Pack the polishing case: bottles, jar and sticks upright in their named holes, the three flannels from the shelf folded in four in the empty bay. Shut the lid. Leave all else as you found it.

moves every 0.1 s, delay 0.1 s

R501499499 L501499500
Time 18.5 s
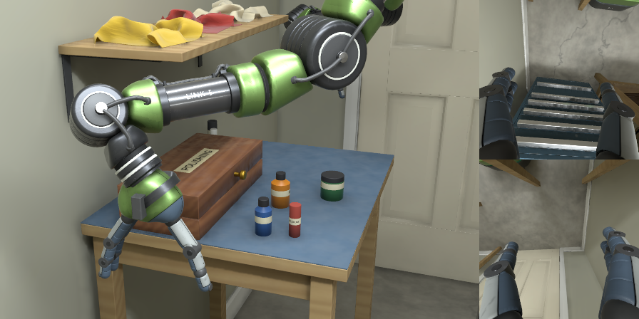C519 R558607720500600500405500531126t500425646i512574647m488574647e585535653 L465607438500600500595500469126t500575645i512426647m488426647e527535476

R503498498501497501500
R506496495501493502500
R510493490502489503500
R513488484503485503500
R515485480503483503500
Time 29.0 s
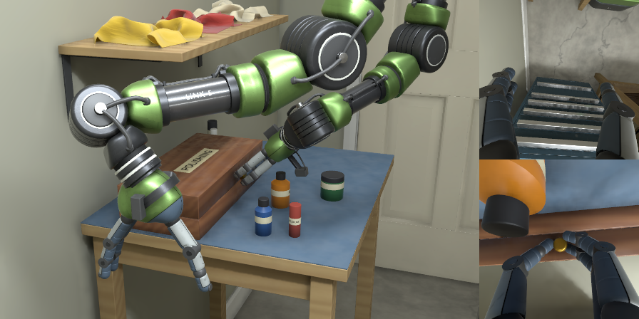C519 R498619570431568525466500406014t500483646i512513647m488516647e595551589 L465607438500600500595500469126t500575645i512426647m488426647e527535477

Rt500505499i500498499m500496499
Rt500511496i500495497m500492498
Rt500515493i500491495m500488496
Rt500516493i500490495m500488495
Rt500514494i500490496
hold
Rm500488496
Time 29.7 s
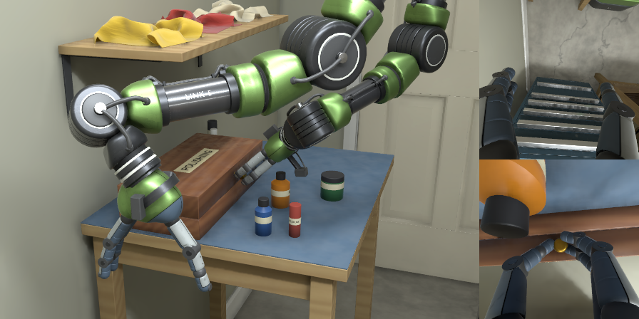C519 R498619570431568525466500406010t500485645i512510646m488514646e595551589 L465607438500600500595500469126t500575645i512426647m488426647e527535477

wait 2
R502497500500500501500
R501495500
R501493500500500502500
R501491500501500502500
R501490500501500502500
R500488501501500503500
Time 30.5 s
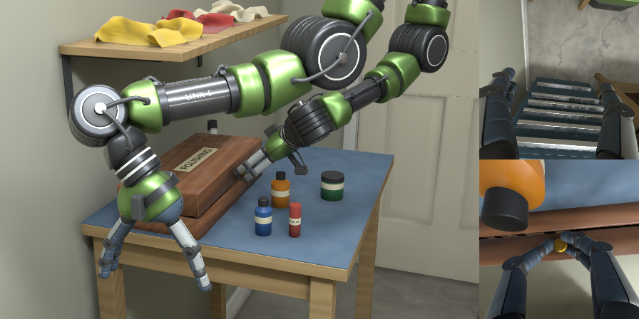C519 R498617570430567525466500406010t500485645i512510646m488514647e596551589 L465607438500600500595500469126t500575645i512426647m488426647e527535477

R499486501501500503500
R499484501501500504500
R498482501502500504500
R497481501502500505500
R496480502502500505500i500493497m500487494
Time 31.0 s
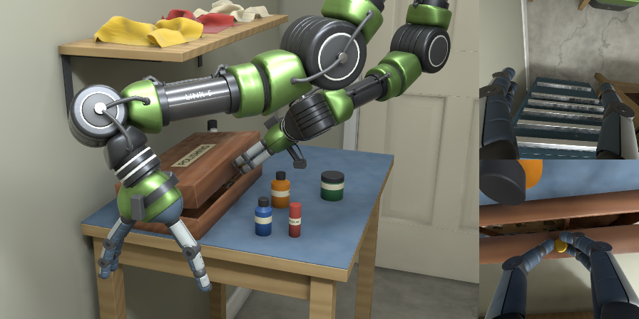C519 R497611570427563527466500406009t500486645i512509645m488515647e597552590 L465607438500600500595500469126t500575645i512426647m488426647e527535477

R495479502502500506500
R494478503502499506500
R493477503502499507500
R491476503503499508500
R490476503503500508500i500495498m500485493
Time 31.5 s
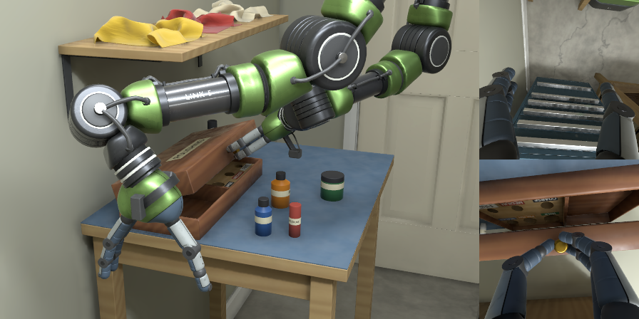C519 R493603572422557528466500406009t500486644i512508645m488516647e598552591 L465607438500600500595500469126t500575645i512426647m488426647e527535477

R489477504503500508500
R488478504503500508500
R488479505503500508500
R489482504502500507500i500497500m500483493
R492488503501500505500
